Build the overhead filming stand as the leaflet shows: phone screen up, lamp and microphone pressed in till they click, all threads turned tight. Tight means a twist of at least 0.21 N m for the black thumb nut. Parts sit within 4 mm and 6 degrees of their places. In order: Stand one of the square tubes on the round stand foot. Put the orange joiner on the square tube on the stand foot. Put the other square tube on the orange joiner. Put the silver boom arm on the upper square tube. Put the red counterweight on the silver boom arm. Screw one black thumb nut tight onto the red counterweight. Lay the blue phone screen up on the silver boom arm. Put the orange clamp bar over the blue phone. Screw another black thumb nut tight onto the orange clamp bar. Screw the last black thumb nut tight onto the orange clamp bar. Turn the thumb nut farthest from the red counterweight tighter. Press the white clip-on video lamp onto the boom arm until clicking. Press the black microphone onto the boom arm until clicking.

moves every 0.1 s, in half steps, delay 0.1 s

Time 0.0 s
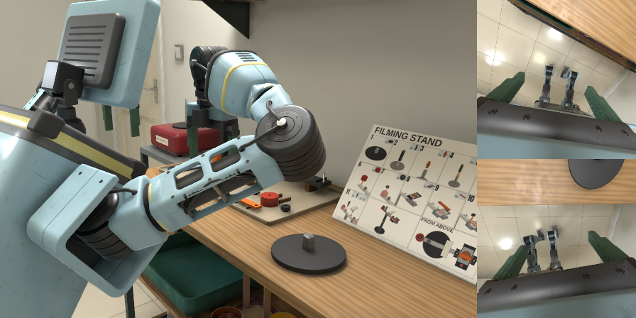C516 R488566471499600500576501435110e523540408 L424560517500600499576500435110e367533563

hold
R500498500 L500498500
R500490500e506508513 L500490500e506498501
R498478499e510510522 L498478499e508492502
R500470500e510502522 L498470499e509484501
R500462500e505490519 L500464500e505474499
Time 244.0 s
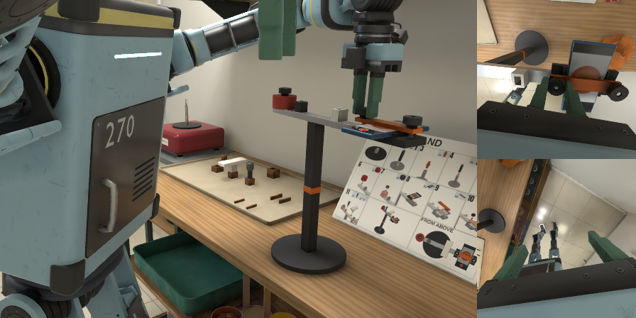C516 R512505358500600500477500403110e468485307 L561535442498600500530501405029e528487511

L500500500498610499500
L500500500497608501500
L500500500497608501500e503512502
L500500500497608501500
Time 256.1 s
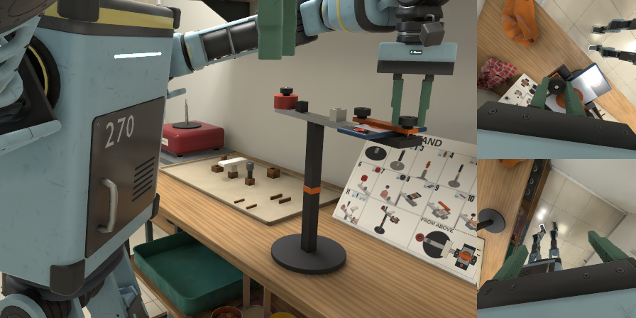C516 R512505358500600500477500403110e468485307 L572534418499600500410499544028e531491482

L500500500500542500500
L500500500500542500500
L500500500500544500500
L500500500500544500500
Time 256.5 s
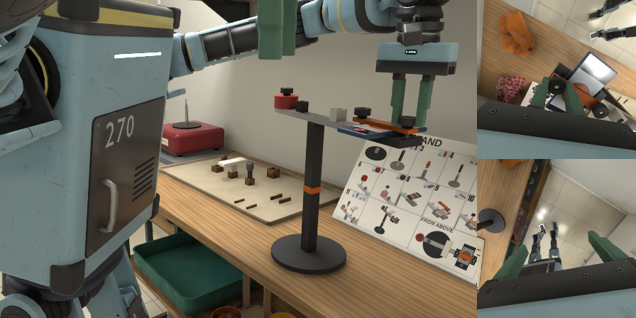C516 R512505358500600500477500403110e468485307 L572534418499600500428500569028e531492482

L500500500500542500500e500496500
L500500500500542500500
L500500500500542500500
L500500500500544500500
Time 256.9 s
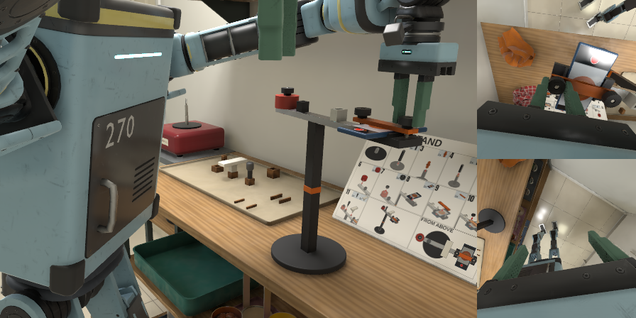C516 R512505358500600500477500403110e468486307 L572534418499600500453500588028e531492482

L500500500500544500500
L500500500500542500500
L502500501500544500500
L502500501500544500500
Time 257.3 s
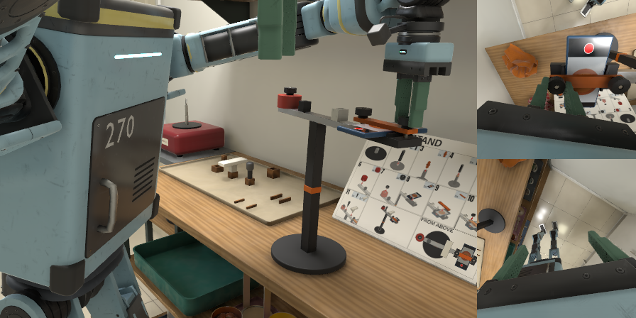C516 R512505358500600500477500403110e468485307 L572534417499600500482500598028e531493482

L500500500500544500500e498494499
L500500500501544498500
L500500500501546498500
L502500501500546500500
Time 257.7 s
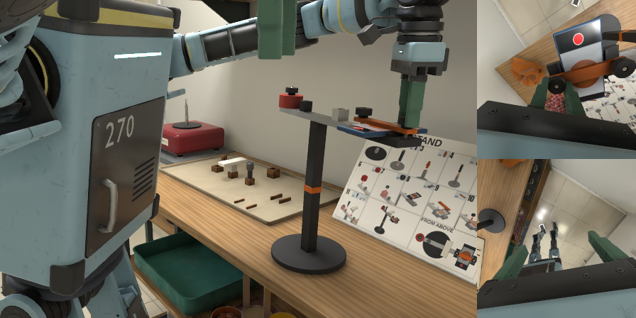C516 R512504358500600500477500403110e468485307 L572534417500600499513501599028e531493482

L501500503502546501500
L501500503503546499500
L499502502503544499500
L499502502500544500500
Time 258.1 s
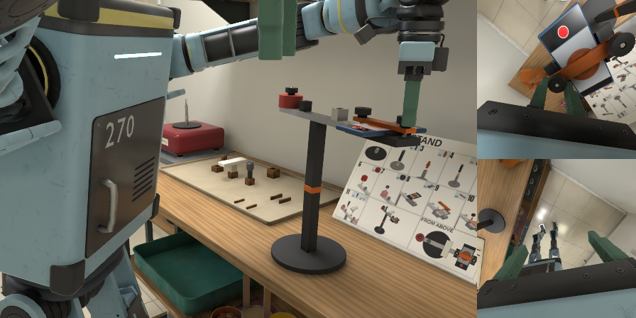C516 R512505358500600501477501403110e468485307 L572534417500600499543501590029e531494482

L499502502500544500500
L502500501500542500500
L502500501503542499500e499494497
L501500503503530499500
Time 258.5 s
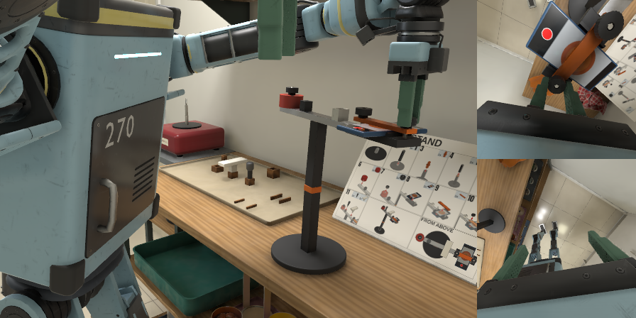C516 R512505358500600500477500403110e468485307 L572534417499600499568502573029e532495482

hold
hold
hold
hold
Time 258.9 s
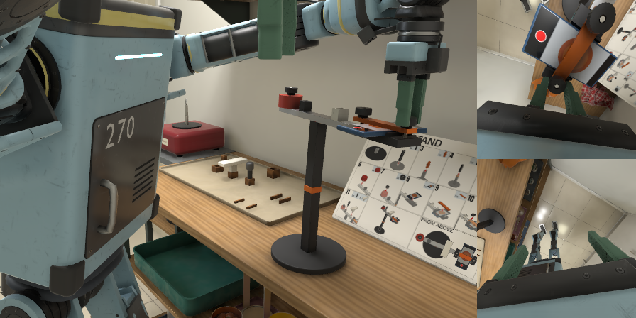C516 R512504358500600500477500403110e468486307 L572534418499600499574501567029e532494482

L500502500501496498500
L500502500501490498517
hold
hold
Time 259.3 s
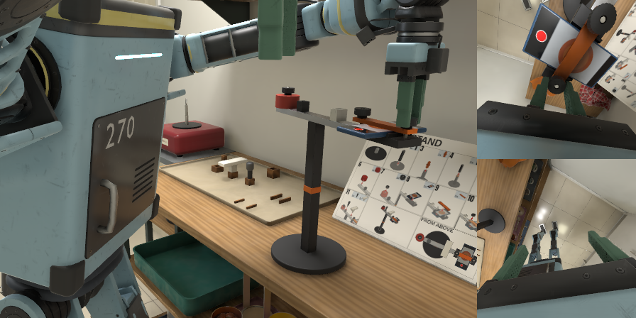C516 R512505358500600500477500403110e468486307 L572535418500600500571500570036e532494482

L500498500
L500498500499492502500
L500500500500460500500
L500498500500430500500
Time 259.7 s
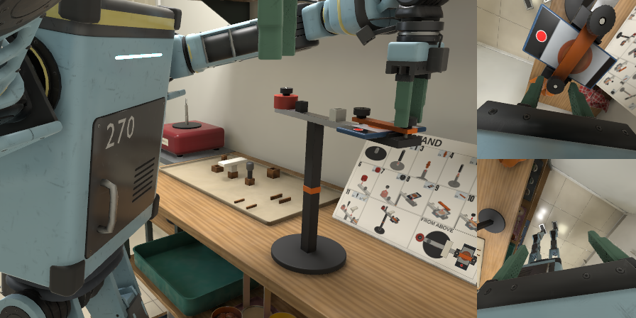C516 R512505358500600500477500403110e468486307 L572534418499600500567501575046e532494482

L500480500500442500500
L500462500500470500500e492474491
L500460504500476500500
L497470512500470500500
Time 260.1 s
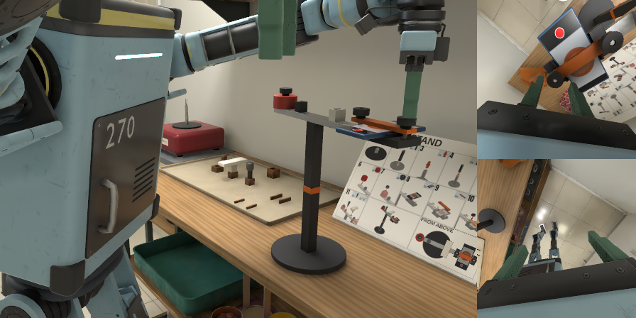C516 R512504358500600500477500403110e468485307 L572529418500600500536500593046e531492482

L500480521500464500500
L500480528500462500500
L498484536500462500500
L495490541500464500500
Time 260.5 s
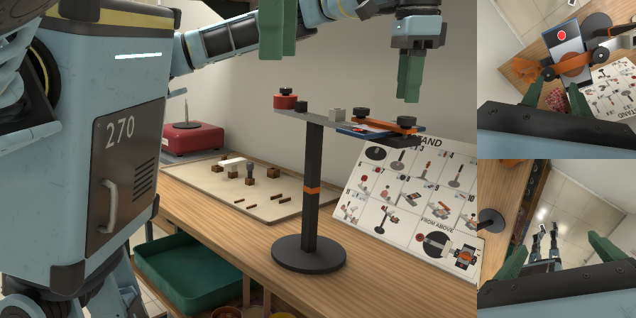C516 R512505358500600501477501403110e468485307 L572524423500600499510501600046e530489485

L494494547500464500500
L493496552500462500500e498492555
L493498556500462500500e495492560
L491498559500464500500e494496561
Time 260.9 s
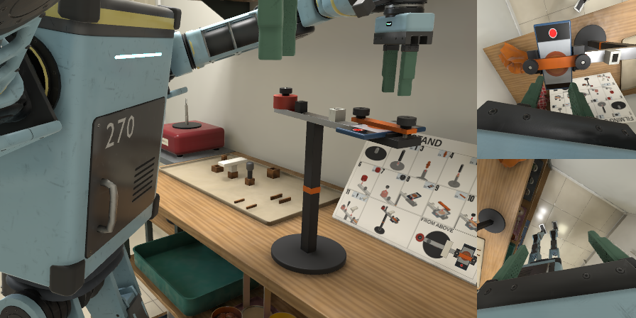C516 R512505358500600501477501403110e468485307 L571523433500600499482501598046e531488495

L491502564500464500500
L489504567500462500500
L488508569500462500500
L487508571499462502503
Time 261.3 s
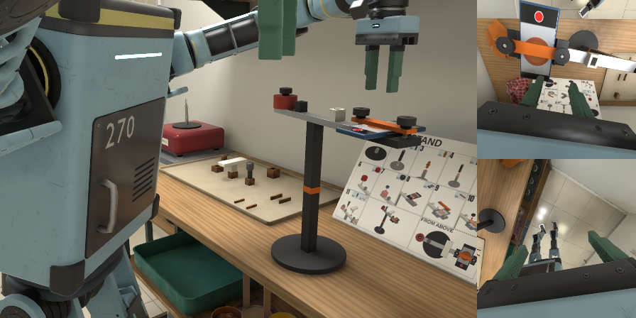C516 R512505358500600501477501403110e468486307 L569524447501600499455501589046e529488510

L486510575499462502500
L485512577502464501500e474504568
L483512578502464501500
L481512577500462500500
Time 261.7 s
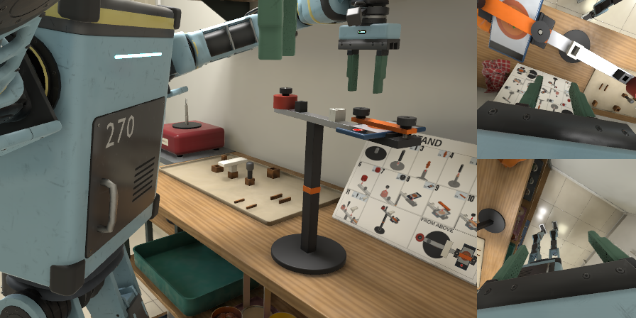C516 R512504358500600500477501403110e468485307 L566526463501600500432501573049e525490525

L481518577500462500500
L482516580500464500504
L479516580500464500500
L477516579500462500500e455510562
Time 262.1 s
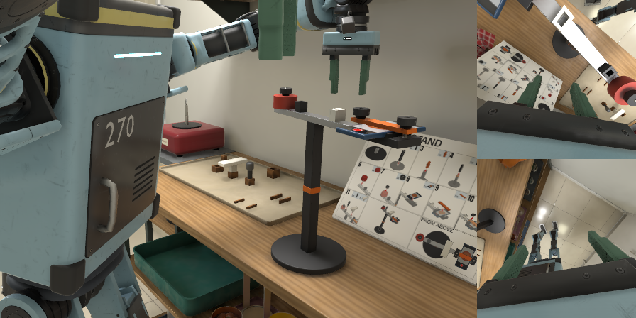C516 R512505358500600501477501403110e468485307 L562529480501600500414501552053e518493540

L477518579502462501500
L476518578499462502500
L476520578499464502500
L476520578500464500503
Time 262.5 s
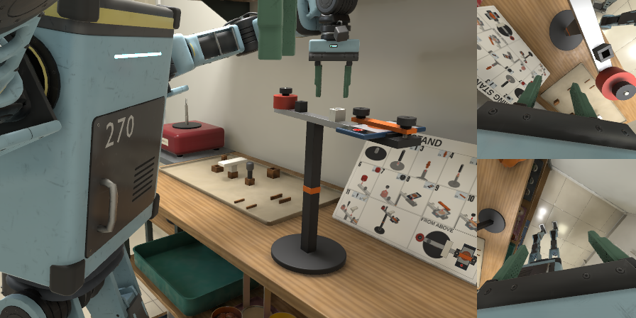C516 R512505358500600501477501403110e468485307 L557533497501600499403501525053e508497553

L474522577502462501500
L470522575502462501500
L470524575500462500500
L470524575500462500500
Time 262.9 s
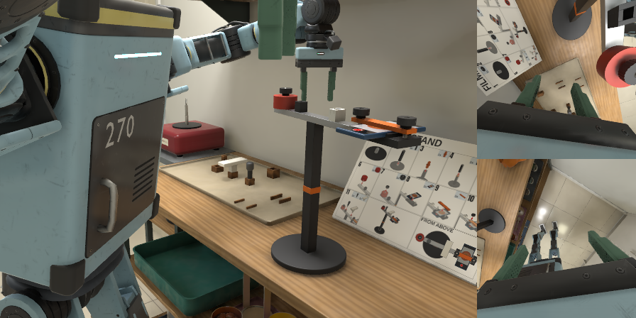C516 R512505358500600501477501403110e468485307 L551538514501600500400501498056e496502563

L469524574500464500500
L470524573500464500500
L469526570500462500500
L469526570500462500500
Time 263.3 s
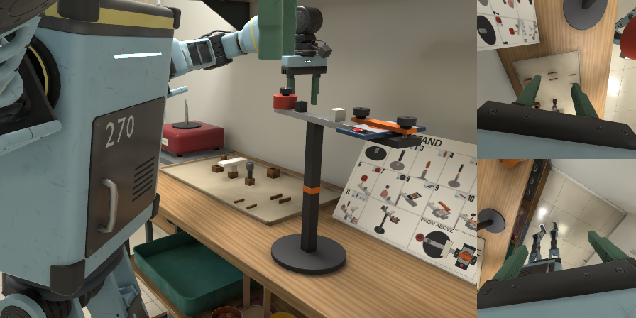C516 R512505358500600501477501403110e468485307 L545543530501600500405501470056e483508571

L467528569500462500500
L467528569500464500500
L465528568502464501500
L466530566502462501500e445526512
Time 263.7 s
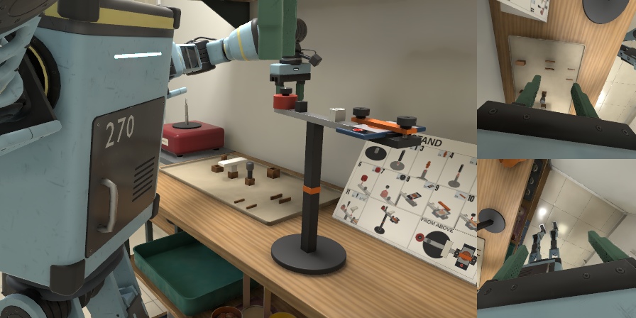C516 R512505358500600501477501403110e468485307 L538549545501600500417501445056e470513575

L465532565500462500500
L466532563500462500500
L466532563500462500500
L467532562500464500500
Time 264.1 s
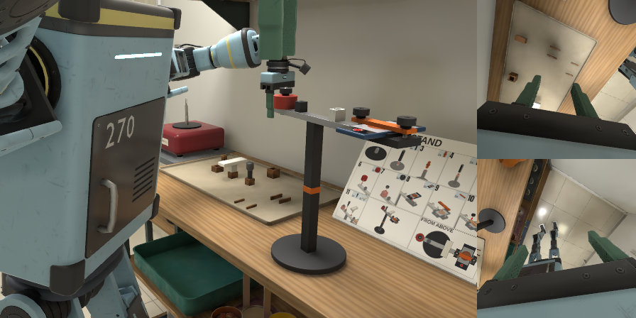C516 R512504358500600500477501403110e468485307 L531556559501600501436501423056e458517577

L465534561500464500500
L465536561500462500500e455520497
L465536561500462500500
L464538558500462500500
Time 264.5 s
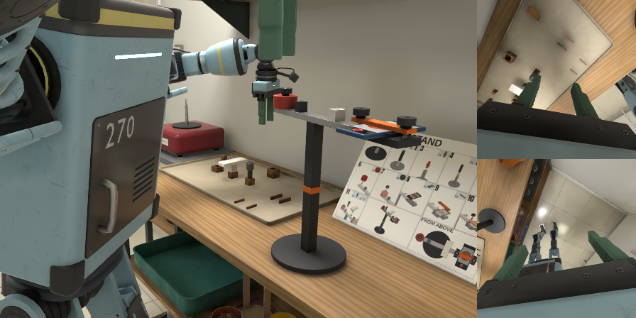C516 R512505358500600501477501403110e468486307 L523563572501600500460501409056e447521577

L464538558500462500500
L464540558500464500500
L467540557500464500500
L467542557500462500500e475512495
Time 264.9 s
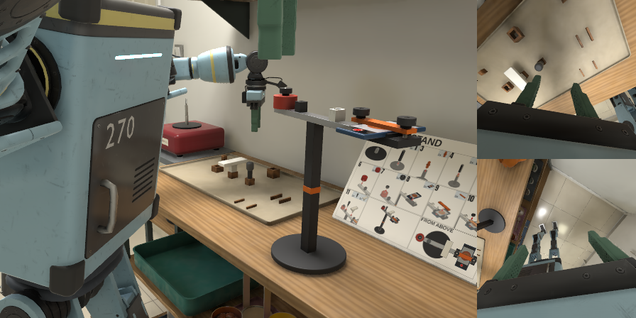C516 R512504358500600501477501403110e468486307 L516572585501600500486500401056e439523576

L467544557500462500500e478514494
L467544557500462500500e484512495
L465546556502464501500
L468546555501464498500
